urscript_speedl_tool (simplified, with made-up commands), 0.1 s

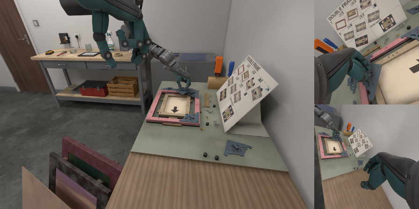R -72 93 339, 0 100 0, 88 0 47, 34, tips 15 22 124, 24 71 125, 6 71 125, -10 40 66. L 146 464 955, 0 100 0, -99 0 15, 7, tips 15 -35 124, 24 -57 125, 7 -57 125, -10 -43 56. Base. Camera 1392, -2 52 86, 100 5 0

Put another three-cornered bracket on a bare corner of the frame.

right: speedl(in_tool([0.000, 0.000, 0.000, 0.00, 0.00, 0.00]), a=5)
right: rq_move(164)
right: set_thumb([0.000, 0.000, 0.000])
right: set_index([0.000, 0.000, 0.000])
right: set_middle([0.000, 0.000, 0.000])
right: set_ring([0.000, 0.000, 0.000])
left: speedl(in_tool([0.209, 0.103, 0.004, 0.03, 0.08, 0.72]), a=5)
left: rq_move(255)
left: set_thumb([0.000, 0.000, 0.000])
left: set_index([0.000, 0.000, 0.000])
left: set_middle([0.000, 0.000, 0.000])
left: set_ring([0.000, 0.000, 0.000])
set_base([0.000, 0.000, 0.00])
